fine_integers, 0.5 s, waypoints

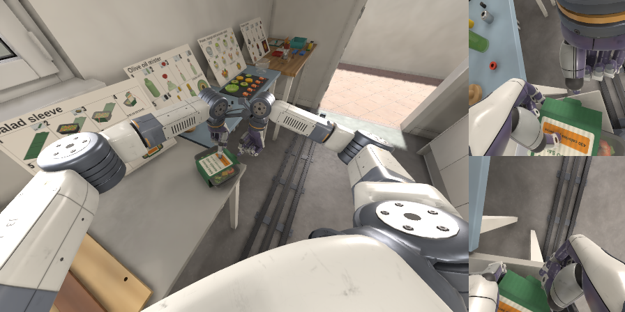R 505 -222 820, -15 72 -68, 15 -66 -74, 0, tips 21 44 80, 18 48 125, 6 44 74, -10 40 66, -22 39 59. L 531 -155 835, -38 23 -90, -76 47 44, 33, tips 14 -13 125, 15 -79 126, 7 -43 74, -10 -40 66, -21 -39 59. Base. Camera 121 -31 1305, 60 -26 -76, -40 -92 0
50486,-22189,81966,-23005,-2518,1044,0,2145,4380,8032,1766,4766,12453,605,4352,7425,-1004,4030,6615,-2200,3893,5939,53107,-15480,83456,13960,-24944,-5825,3314,1377,-1316,12459,1473,-7921,12557,652,-4338,7395,-956,-4032,6601,-2149,-3882,5933,0,0,0

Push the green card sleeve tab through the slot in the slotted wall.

50273,-21105,82830,-22984,-2515,1066,0,2147,4389,8026,1757,4791,12482,612,4361,7465,-1008,4048,6646,-2193,3895,5930,53013,-15423,83017,13989,-24980,-5751,3020,1726,-1614,12459,1476,-7950,12509,653,-4340,7406,-957,-4032,6611,-2147,-3884,5941,-1,-2,-4
